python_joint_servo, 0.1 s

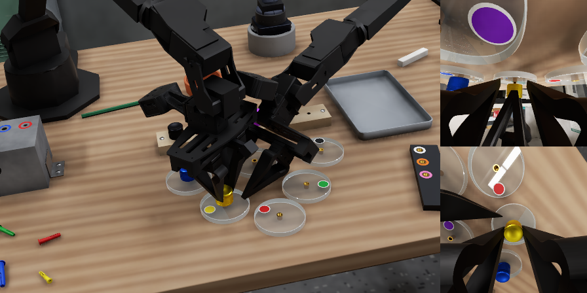R joints 33 35 75 0 70 168, 479 -194 754, 0 0 -100, 71 -70 0, 24. L joints 58 64 38 -4 23 5, 462 -170 742, 45 -68 -57, 83 55 0, 36. Camera 1090 -263 1258, -81 10 -57, 18 98 -9
right.servo_j([0.584, 0.610, 1.308, -0.002, 1.227, 2.936])
right.gripper.move(0.024)
left.servo_j([1.017, 1.125, 0.663, -0.070, 0.394, 0.084])
left.gripper.move(0.036)

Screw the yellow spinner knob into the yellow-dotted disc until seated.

right.servo_j([0.584, 0.610, 1.308, -0.002, 1.226, 2.816])
right.gripper.move(0.039)
